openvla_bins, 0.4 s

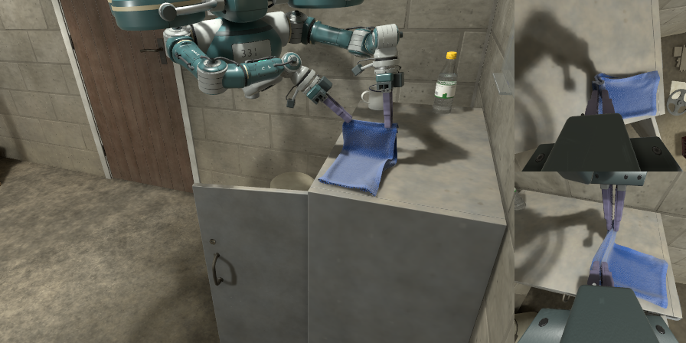R 265 -158 1097, 76 63 13, -27 50 -82, 3. L 368 -136 1045, 14 94 30, -51 33 -80, 6. Camera 1435, -7 -87 -49

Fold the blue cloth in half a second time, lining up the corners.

105 163 94 132 154 142 0 106 163 95 106 132 130 13
